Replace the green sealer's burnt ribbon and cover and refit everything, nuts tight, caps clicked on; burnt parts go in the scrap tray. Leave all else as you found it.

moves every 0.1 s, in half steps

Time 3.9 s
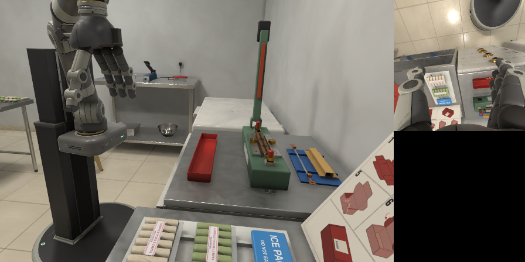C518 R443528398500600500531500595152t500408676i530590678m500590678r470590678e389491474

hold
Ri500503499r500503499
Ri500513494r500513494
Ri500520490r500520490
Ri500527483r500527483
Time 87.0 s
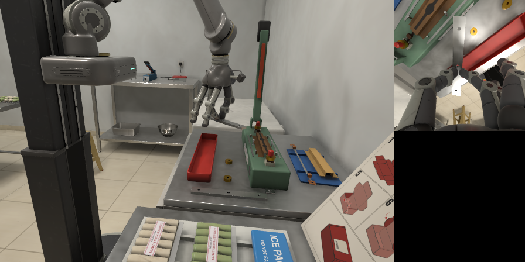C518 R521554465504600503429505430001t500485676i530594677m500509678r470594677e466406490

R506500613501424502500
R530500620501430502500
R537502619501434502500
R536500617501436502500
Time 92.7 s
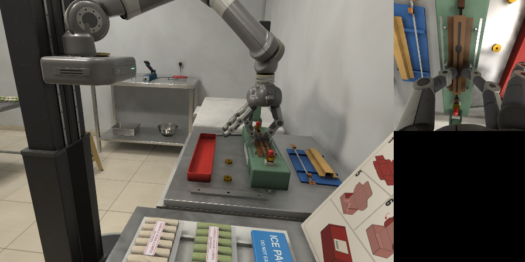C518 R558567447505600499401505512009t500483676i530622659m500515678r470624657e493440497

R502502499t500505500m500495500
Rt500505500m500495500
Rm500494500
Rt500502500
Rt500508496i500501499m500486493r500498502
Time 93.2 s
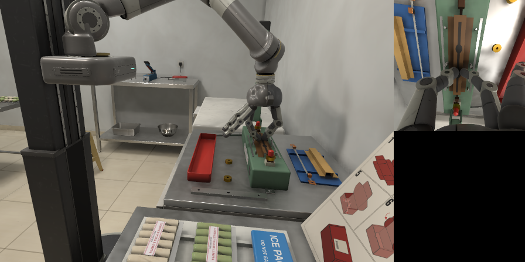C518 R559567447505600499401505512001t500487676i530622659m500511679r470624657e493440497

Rt500516492i500498502m500474486r500493506
Rt500523488i500494505m500466479
Rt500523488i500492506r500492506
R500500500i500492506r500492506
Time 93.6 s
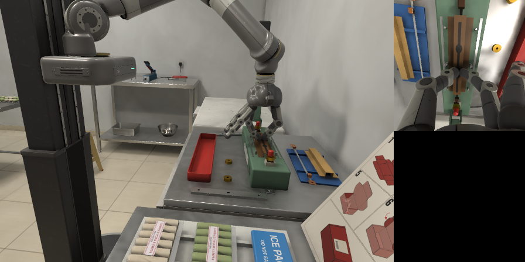C518 R559568447505600499401505512000t500487676i530617664m500510678r470618663e493440497

Ri500494504r500492506
R500498500i500498501r500492505
R500494500r500492505
R500488500i500503498r500492505
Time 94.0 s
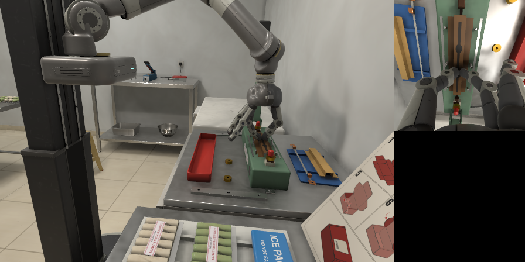C518 R559567447505600499401505512000t500487676i530604673m500510678r470607670e493440497

R500478500r500492504
R500472500
R500464500
R500460500i500503498r500495502
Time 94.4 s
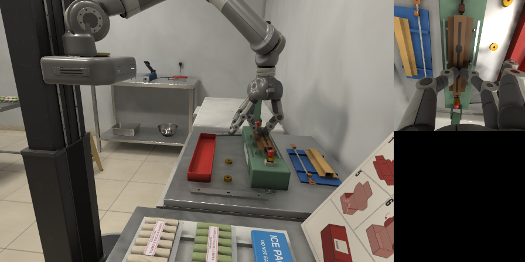C518 R559561447505600499401505512000t500487676i530605672m500510678r470599674e490436498

R500474500
hold
hold
hold
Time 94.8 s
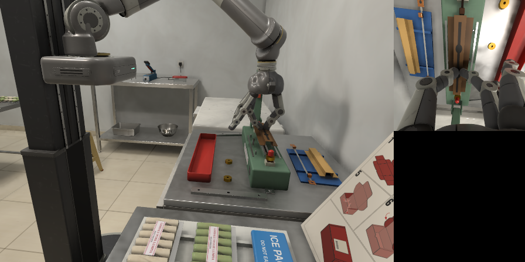C518 R559558447505600499401505512000t500487676i530605672m500510678r470595676e489434498

hold
R463488504501502502500
R424480511
R398482516499500503500
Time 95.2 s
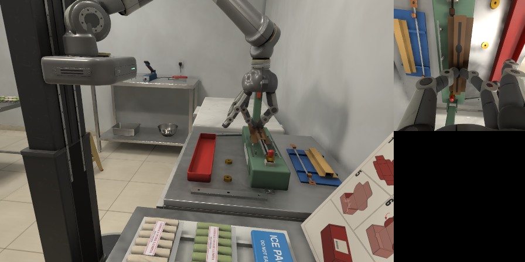C518 R551556448505600500401505513000t500487676i530605672m500510678r470595676e485429499

R388492515500500504500
R386500516500502504500
R388504515500502504500
R390508516500502504500
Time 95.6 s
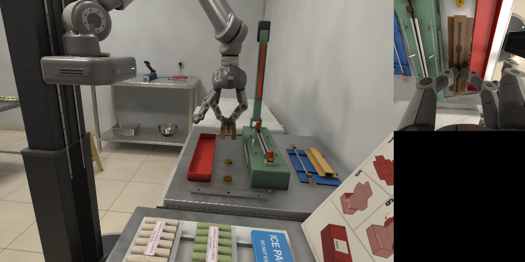C518 R526555452503600500401503514000t500487676i530605672m500510678r470595676e473418502

R401518515501502506500
R435540510
R471560504
R489570501499500503500
